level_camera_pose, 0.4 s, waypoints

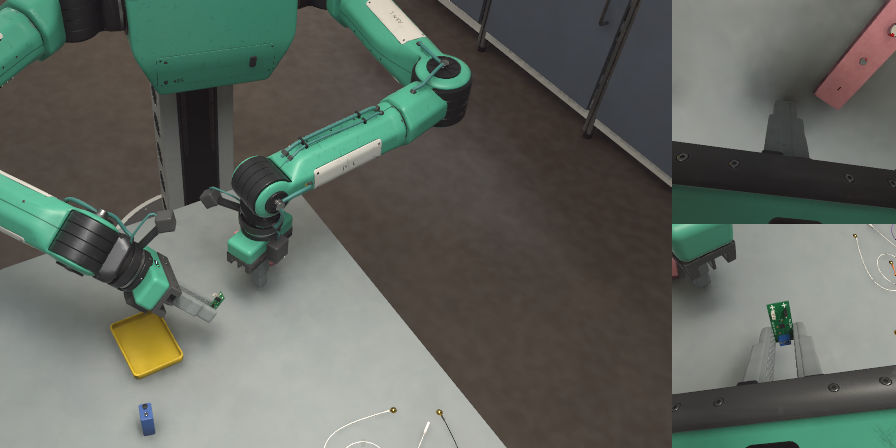R -117 942 726, 75 66 3, 34 -34 -88, 19. L -42 1009 849, 0 100 0, 57 0 82, 0. Camera 1030, 6 71 70, 100 -9 0
R471735432575566503534466412019 L489752462500600500557500582000

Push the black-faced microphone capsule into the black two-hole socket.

R471735432575566502533466412000 L488751464500600500558500582019
